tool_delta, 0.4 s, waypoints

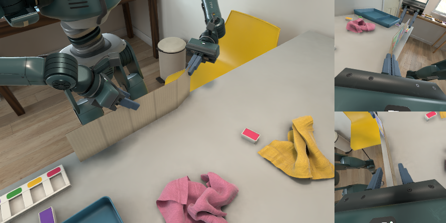R -124 420 463, 51 77 38, 59 1 -81, 44. L 57 444 631, -52 34 -78, -83 0 55, 0. Base. Camera 554, -3 71 70, 100 4 0

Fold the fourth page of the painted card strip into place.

R490502511500500500460 L499500501500500500499
